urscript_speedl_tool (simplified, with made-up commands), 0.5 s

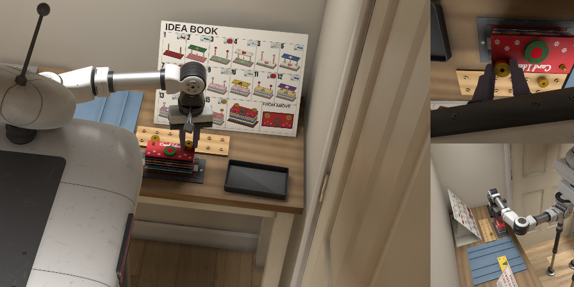R 25 1343 1398, 0 100 0, -98 0 -17, 24. Base. Camera 1434, 5 69 72, 100 -7 0

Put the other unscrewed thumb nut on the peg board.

speedl(in_tool([0.000, 0.000, 0.000, 0.01, 0.00, -1.80]), a=5)
rq_move(233)
set_base([0.000, 0.000, 0.000])
